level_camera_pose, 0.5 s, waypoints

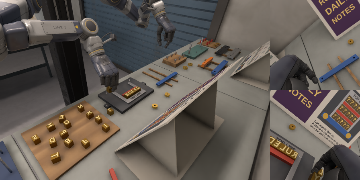R -83 376 527, 0 100 -1, 70 0 -72, 8, tips 15 30 123, 15 62 125, 6 45 62, -10 43 56, -22 42 51. L 165 283 809, -2 100 3, -74 -3 67, 9, tips 15 -29 124, 15 -64 125, 6 -43 74, -10 -40 66, -21 -39 60. Base. Camera 1305, 3 59 81, 100 -5 0
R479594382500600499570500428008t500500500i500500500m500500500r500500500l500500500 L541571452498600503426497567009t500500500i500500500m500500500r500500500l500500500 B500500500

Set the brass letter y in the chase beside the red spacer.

R483595386500600500571500430000t502513496i502487496 L541571452498600503426497567010t500501500r500500499
